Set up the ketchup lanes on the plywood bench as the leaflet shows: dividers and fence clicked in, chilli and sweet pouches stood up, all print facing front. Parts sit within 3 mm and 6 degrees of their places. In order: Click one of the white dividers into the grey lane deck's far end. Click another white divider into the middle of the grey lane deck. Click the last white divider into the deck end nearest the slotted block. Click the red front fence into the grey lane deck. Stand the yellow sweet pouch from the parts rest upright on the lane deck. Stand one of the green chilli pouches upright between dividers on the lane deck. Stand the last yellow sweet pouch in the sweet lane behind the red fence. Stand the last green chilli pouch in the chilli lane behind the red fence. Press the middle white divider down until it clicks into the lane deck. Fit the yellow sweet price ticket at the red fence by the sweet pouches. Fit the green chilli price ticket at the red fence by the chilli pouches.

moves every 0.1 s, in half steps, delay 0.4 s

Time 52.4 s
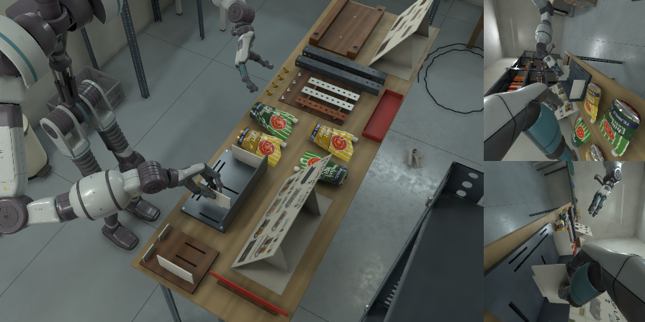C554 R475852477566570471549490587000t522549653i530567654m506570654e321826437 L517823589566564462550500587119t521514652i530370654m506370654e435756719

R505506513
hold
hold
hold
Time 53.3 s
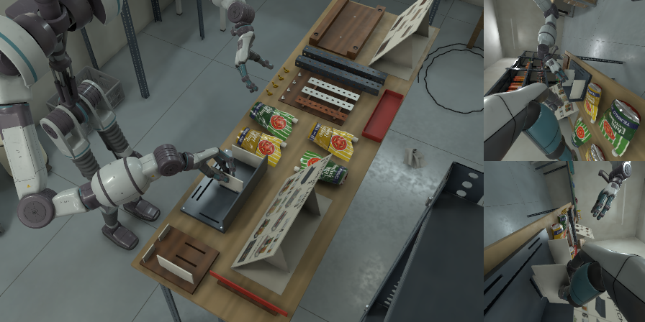C554 R484855494566569471549490587000t522549653i530567654m506570654e333835447 L517823589566564462550500587119t521514652i530370654m506370654e435756719

R500504496497498490500
R501504497498498492500
R501504497
R499510498
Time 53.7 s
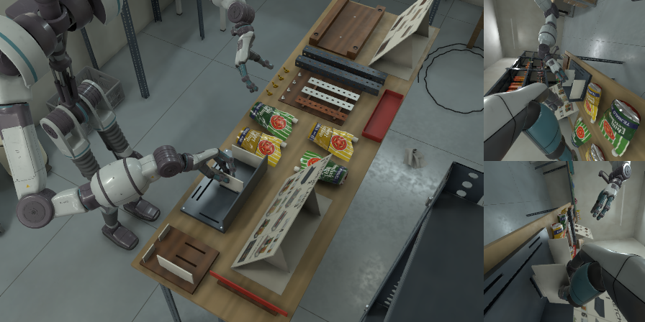C554 R485855493568567471548489587000t522549653i530567654m506569654e332835447 L517823589566564462550500587119t521514652i530370654m506370654e435756719

R500508500
R498510501
hold
R497508502501500502500
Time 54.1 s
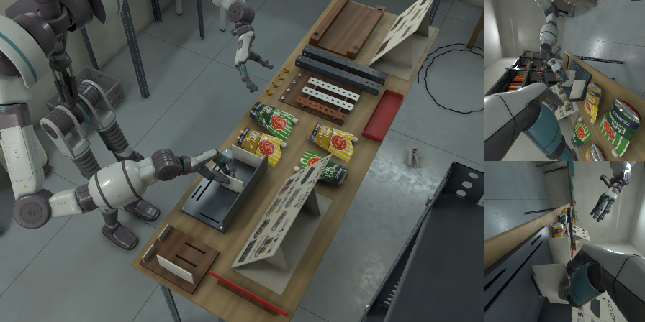C554 R485856493572563471546487588000t522549653i530567654m505569654e329836447 L517823589566564462550500587119t521514652i530370654m506370654e435756719

R500508500503500505500
R503508498505500509500
R505512497505500509500
R505514497504500507500
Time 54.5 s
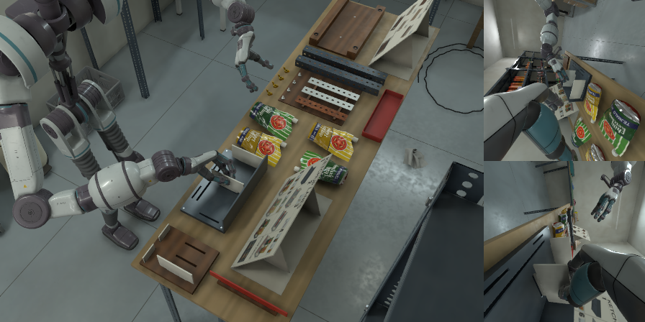C554 R485857493572563471546487588000t521549653i530567654m505569654e329836448 L517823589566564462550500587119t521514652i530370654m506370654e435756719

R504520495
R502524496
R503502498500500500500t504528488m501492496 L503502498
R503500498499500503500
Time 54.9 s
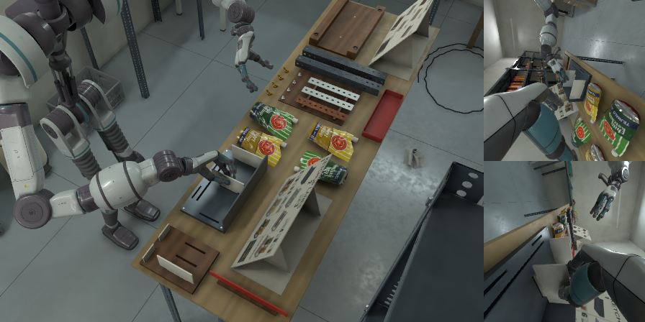C554 R485857493570566473547486587000t521549653i530567654m505570654e331835447 L517823589566564462550500587119t521514652i530370654m506370654e435756719

hold
hold
hold
hold
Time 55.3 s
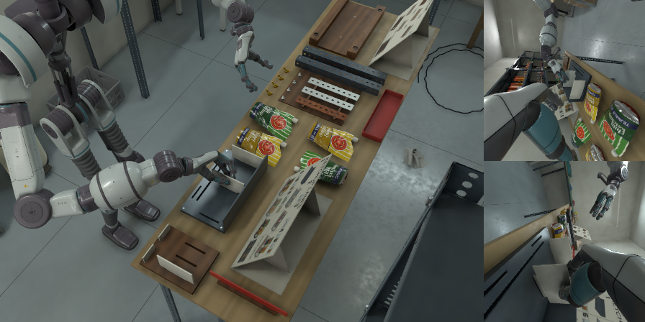C554 R485857493569567474547486587000t521549653i530567654m505570654e331834446 L517824589566564462550500587119t521514652i530370654m506370654e435756719

R502494499
R502488499
R502486499
R500492500
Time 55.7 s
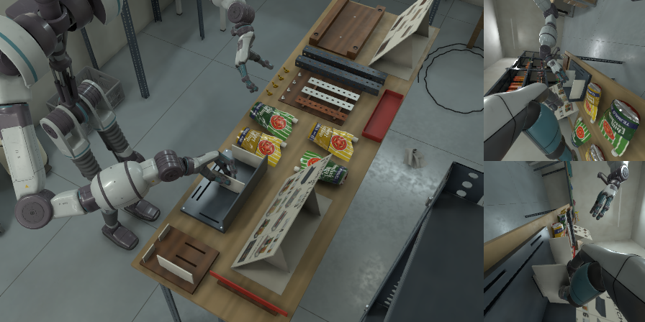C554 R486857492569568473547487587000t521549653i530567654m506570654e332834446 L517823589566564462550500587119t521514652i530370654m506370654e435756719

hold
hold
hold
R497500499499500498500
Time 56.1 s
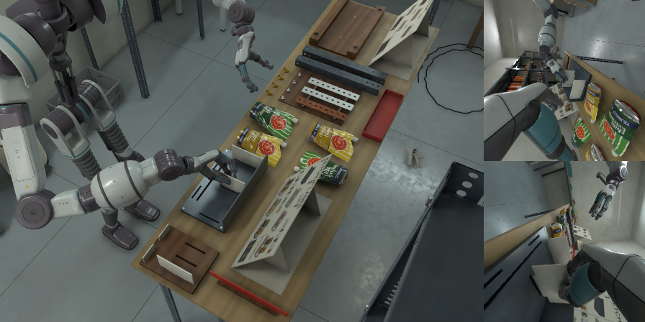C554 R486855492569568473547487587000t521549653i530567654m506570654e332833446 L517823588566564462550500587119t521514652i530370654m506370654e435756719

R496502500497500495500
R494504501496500493500
R494504501495500491500
R496504500494500494500
R498508501
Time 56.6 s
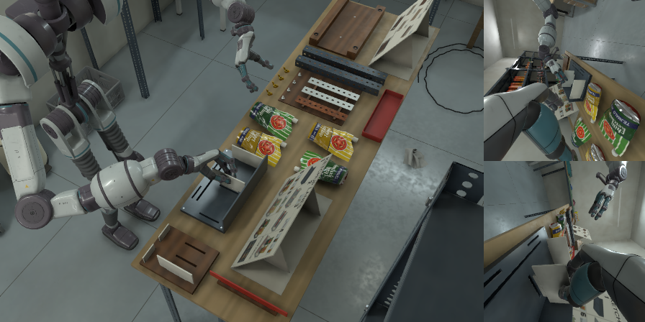C554 R486855492569567473547487587000t521549653i530567654m506570654e332833446 L517823589566564462550500587119t521514652i530370654m506370654e435756719

R501510502
R500512500
R498508501
R497504502
